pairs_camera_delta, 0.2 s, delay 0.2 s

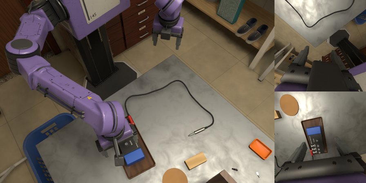R -56 177 703, 9 54 84, -90 40 -17, 94. L 111 -183 810, 7 40 91, -96 -21 17, 75. Camera 1631, -6 -51 -86

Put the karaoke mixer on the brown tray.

done
